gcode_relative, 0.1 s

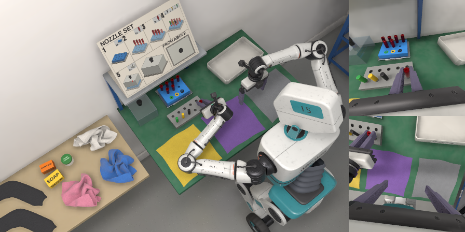R 371 -24 175, 0 0 -100, 0 -100 0, 128. L 549 167 64, 77 0 -64, 0 -100 0, 18. Base. Camera -244 720 1763, 42 -20 -88, -58 -81 -9

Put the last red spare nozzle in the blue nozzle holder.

T2 G91 G1 X0.1 Y0.0 Z6.5 A0.0 B0.0 C0.0 S11.0
